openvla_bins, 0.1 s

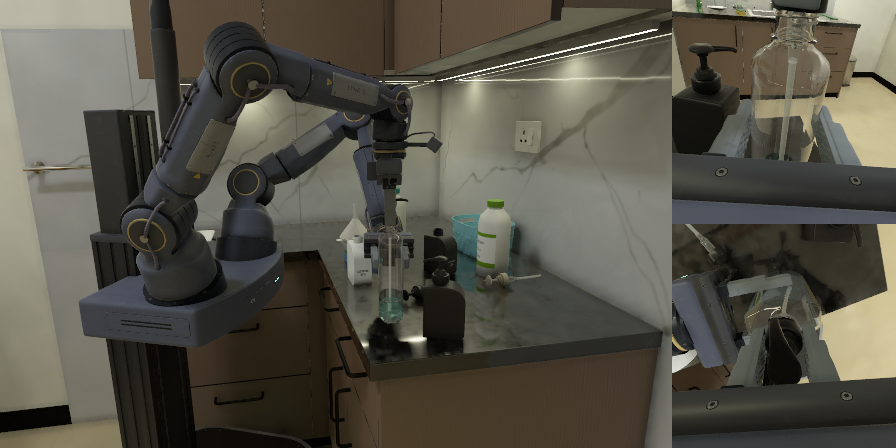R 111 -14 909, 3 98 22, -15 22 -96, 30. L 114 79 928, -6 32 -95, -100 1 7, 51. Base. Camera 411, -3 -97 -22

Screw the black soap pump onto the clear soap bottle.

133 129 129 128 128 128 0 128 128 128 128 128 128 107 128 128 128
